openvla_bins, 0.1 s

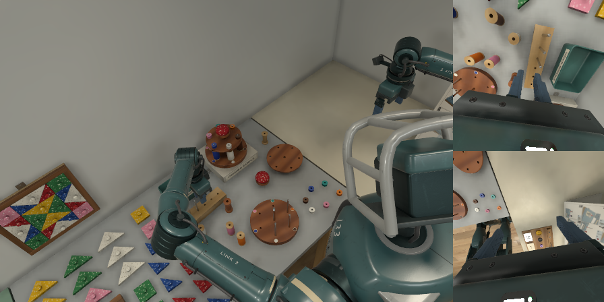R 501 -130 1053, 12 63 77, 77 -55 33, 110. L -88 153 1131, 11 64 76, -63 -55 55, 22. Base. Camera 1089, -12 -63 -77

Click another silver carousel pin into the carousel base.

128 128 128 128 128 128 255 123 128 132 127 128 128 50 128 128 128
